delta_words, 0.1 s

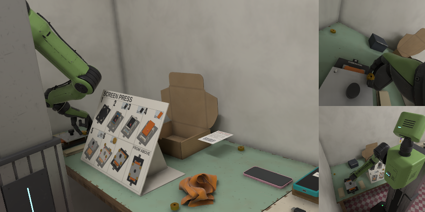R -404 478 1454, 5 100 4, 95 -6 32, 17, tips 15 32 123, 24 65 125, 6 64 125, -10 42 56. Base. Camera 528, -3 26 97, 99 10 0

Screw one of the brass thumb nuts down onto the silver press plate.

R right 1 up 2 away 1 ccw 2 close 15t503508498i498492498m500494498r500500500 B500500500
